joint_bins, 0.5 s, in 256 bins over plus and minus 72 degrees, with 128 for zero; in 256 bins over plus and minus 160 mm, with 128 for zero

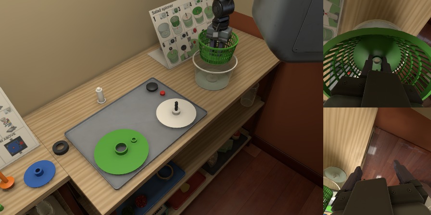R joints 21 -1 6 88 -10 -108 17, 540 -262 1102, 0 0 -100, -22 -98 0, 94. L joints 77 23 -109 84 -64 -10 119, 474 125 1039, 0 0 -100, -53 -85 0, 26. Torso joints 773. Base. Camera -506 352 1693, 70 2 -72, 0 -100 -2

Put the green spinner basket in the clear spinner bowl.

128 128 128 128 128 128 128 255 117 120 121 108 142 128 118 46 127 128 128 128
